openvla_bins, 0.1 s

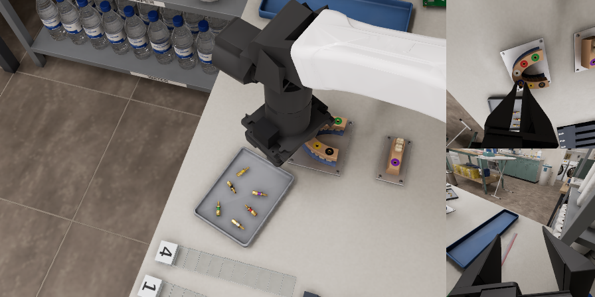R 274 -390 879, -93 29 23, -25 -95 16, 75. L 125 -26 793, 10 46 88, 67 63 -40, 12. Camera 747, -9 -46 -88

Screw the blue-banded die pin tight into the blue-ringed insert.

128 128 128 128 128 128 255 127 129 128 125 110 93 35
